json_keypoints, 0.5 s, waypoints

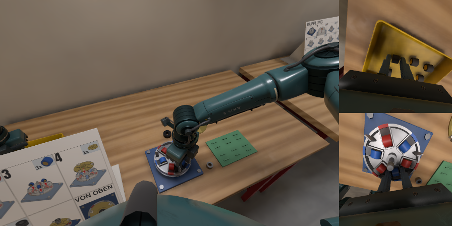R 370 -89 61, 0 0 -100, 71 -70 0, 26. L 477 491 27, 2 0 -100, 44 -90 0, 26. Base. Head -8 45. Camera 110 -11 566, 70 -10 -71, -14 -99 0
{"right": {"points": [370.5, -88.5, 180.8, 353.9, -73.0, 60.8, 386.4, -105.1, 60.9]}, "left": {"points": [475.4, 490.2, 146.6, 487.2, 470.2, 26.6, 467.2, 511.3, 26.5]}, "base": [0.0, 0.0, 0.000], "head": [-0.136, 0.789]}

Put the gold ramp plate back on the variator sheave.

{"right": {"points": [373.6, -90.0, 214.1, 357.4, -74.2, 94.1, 389.3, -106.9, 94.1]}, "left": {"points": [475.3, 490.4, 177.9, 487.2, 470.4, 57.9, 467.2, 511.5, 57.8]}, "base": [0.0, -0.2, 0.000]}
